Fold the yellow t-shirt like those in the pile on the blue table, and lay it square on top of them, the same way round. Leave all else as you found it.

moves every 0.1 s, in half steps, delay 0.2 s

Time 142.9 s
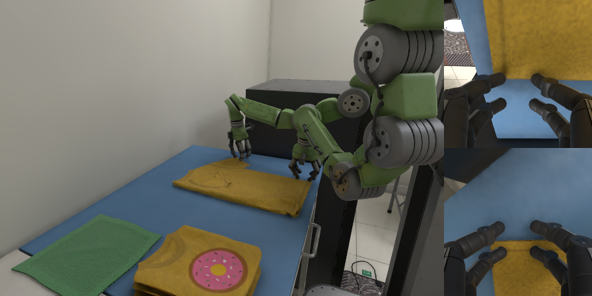C521 R519618535512599507552500414030t518477646i518523647m482523646r482477646e584562493 L579617482512596523411500546029t518523647i518477646m482477646r482523647e588578392

hold
hold
hold
R506498498
hold
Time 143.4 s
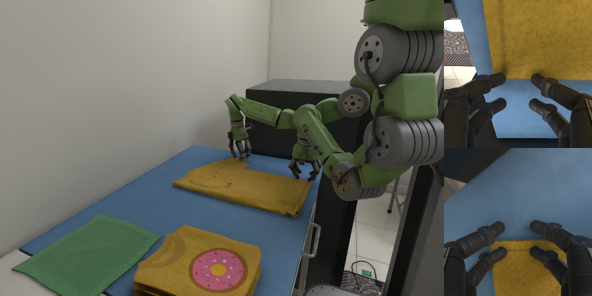C521 R519618535512599507552500414030t518477646i518523647m482523646r482477646e584562493 L579617482512596523411500546029t518523647i518477646m482477646r482523647e588578392

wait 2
R506500496 L504504498
R506504496
R506506496 L504506498
R506506498
R506506498 L502504498
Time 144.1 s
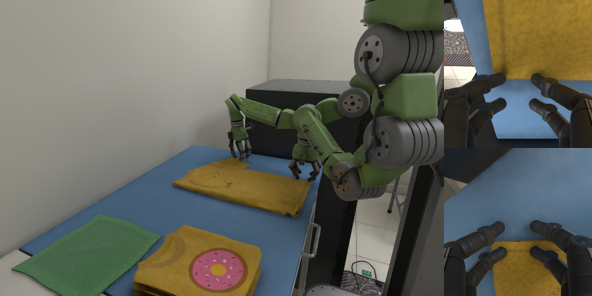C521 R519618535512599507552500414030t518477646i518523647m482523646r482477646e584562493 L579617482512596523411500546029t518523647i518477646m482477646r482523647e588578392

R506506496 L502504498
R508508497m500500501
Rr500499501 L502506500
hold
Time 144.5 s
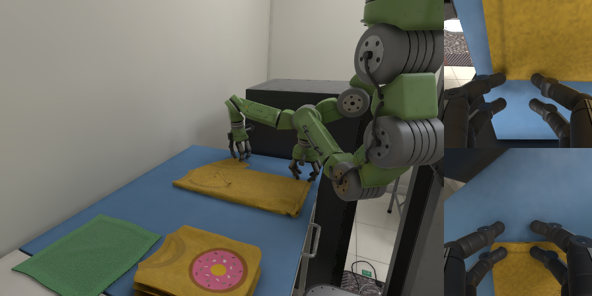C521 R519619535512599507552500414030t518477646i518523647m482523646r482478646e584563494 L579618482512596523411500546029t518523647i518477646m482477646r482523647e588578392

L502504500
hold
Rm500501501
R508510497
hold
Li500499501
Rr500498501 L502504498
R508508497 L502506500
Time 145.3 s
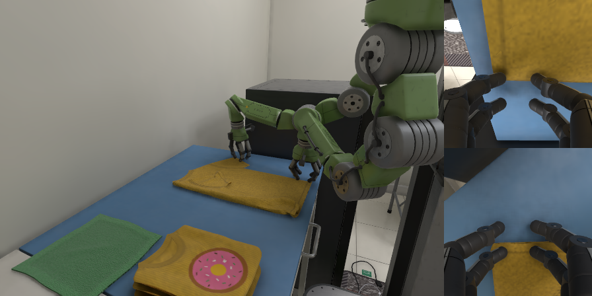C521 R519619535511599507552500414030t518477646i518523647m482523646r482478646e584563494 L580618482512596523411500546029t518523647i518478647m482477646r482523647e588578392

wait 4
Rt500501500i500498500m500499500r500501500 Lt500498499i500503499m500503499r500497499
Rt500506499i500491498m500491498r500509498 Lt500493498i500510497m500510497r500490497
Rt500501500i500498500m500498500r500502500 Lt500489497i500516495m500516495r500484495
Rt500506498i500491497m500491498r500509498 L502506498t500489497i500516495m500515495r500484495
Rt500499501i500503501m500504502r500496502 Lt500494498i500508498m500508498r500492498
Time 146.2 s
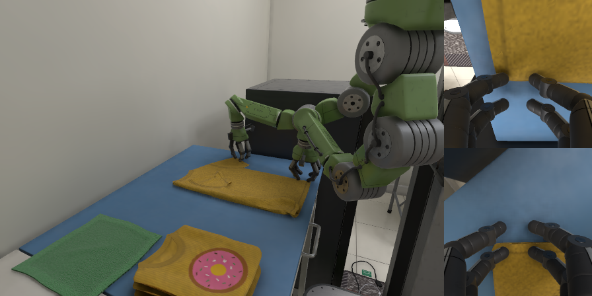C521 R519619535512599507552500414022t518480646i518518646m482518645r482482645e584563494 L579619482512596523411500546019t518518645i518483645m482483645r482517645e588578392

Ri500504501m500505502r500494502 L504504498t500498500i500502500m500500501r500500501
R508506497t500497501m500507503r500492503 L504504500t500500501i500497502m500497502r500503502
Rm500507502r500492502 Lt500501502i500496503m500496503r500504503
Rm500507502r500493502 L502506500i500496502m500496502r500504502
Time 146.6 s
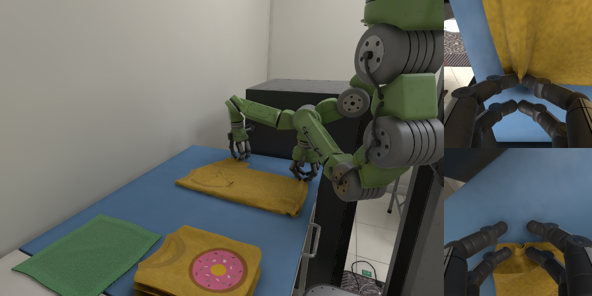C521 R519619535511599507552500414024t518480647i518520646m482518646r482482646e584563494 L579619482512596524411500546003t518512644i518492643m482492643r482508643e588578392

Rm500507502r500493502 Lt500502502i500497502m500497502
R510510497 L504508498r500502501
Rm500506502 L504508498i500497502
Rt500502499i500498499m500500501r500501500 Lm500499501r500502501
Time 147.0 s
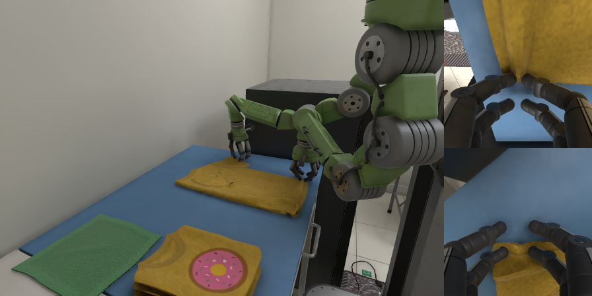C521 R519619535511599507552501414026t518479647i518521646m482521646r482479646e584563494 L579619482512596524411500546004t518511645i518490644m482488645r482512645e588578392

Rt500507498i500491497m500492498r500509497 L502508498t500505502i500494502m500497501r500503501
R508508497t500501500i500498500m500499500r500502500 Lt500507502i500492502m500495501r500506501
R508508499t500505499i500492498m500491498r500509498 Lt500508502i500491502m500494501
Rt500498501i500503502m500503502r500497502 L502508498t500508501i500491502m500496500
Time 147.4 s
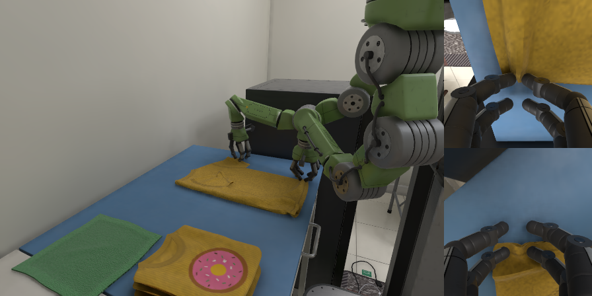C521 R519619535511599507552500414016t518483645i518516645m482517645r482484645e584563494 L579619482512596524411500546008t518513645i518488645m482485647r482515646e588578392

Rt500498501m500504502r500495502 L502508498t500507502i500491502r500502500
R508508497m500506503r500493503 Lt500506502i500492502
Rm500507503r500493503 Lt500505502i500492502
Rt500502500i500497499m500501501r500499501 Lt501500500i500501500m500504499r500496499
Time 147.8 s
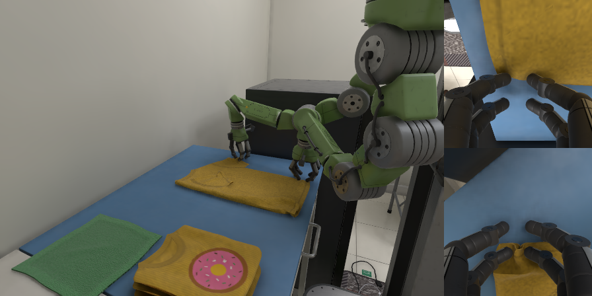C521 R519619535511599507552500414020t518482646i518518646m482515645r482484645e584563494 L579619482512596524411500546019t518518646i518483646m482481647r482519647e588578392

Rt500505498i500491497m500495498r500506498 L500508498t500493498i500510497m500511496r500489496
Rt500501499i500497499m500499500r500501500 Lt500488496i500517494m500518493r500482493
Rt500499501i500502501m500503502r500498502 Lt500488495i500518493m500517493r500483493
Rt500499501i500502501m500503502r500497502 Lt500488495i500516493m500516493r500484493
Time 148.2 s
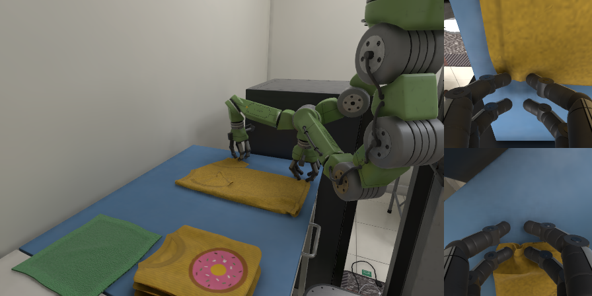C521 R519620535511599507552500414012t518485645i518513645m482514644r482486645e584563494 L579619482512596523411500546012t518515645i518487644m482488644r482512644e588578392

Rt500506498i500492497m500494498r500506498 L504506500t500492498i500510497m500510497r500490497
Rt500501500i500498500m500501501r500499501 L502506500t500495499i500506499m500506499r500494499
Rt500506498i500491497m500493498r500508498 Lt500497500i500504500m500503500r500496500
Rt500499501i500503502m500503502r500497502 Lt500496499i500505499m500505498r500495498
